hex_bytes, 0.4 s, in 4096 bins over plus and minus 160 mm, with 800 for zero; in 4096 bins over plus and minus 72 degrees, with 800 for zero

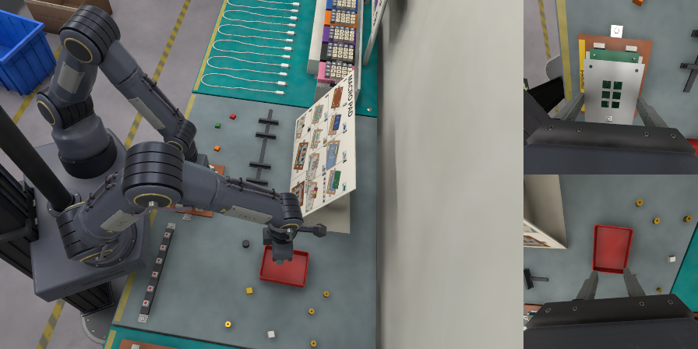R 69 985 383, 0 100 0, 2 0 -100, 46. L -190 1039 627, 0 100 0, 99 0 -16, 95. Base. Camera 1912, 2 85 53, 100 -2 0

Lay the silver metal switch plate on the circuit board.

8047FD80280080080094F8DF8048D18008008003B2800800800
